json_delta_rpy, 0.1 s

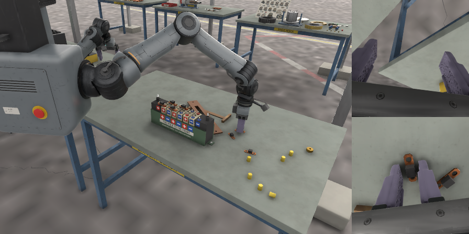R 263 -739 20, 0 0 -100, -97 24 0, 26. L 674 -11 183, 36 2 -93, -6 100 0, 94. Base. Camera -724 -546 660, 85 9 -52, 11 -99 1

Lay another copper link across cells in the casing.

{"right": {"grip": 0.00}}
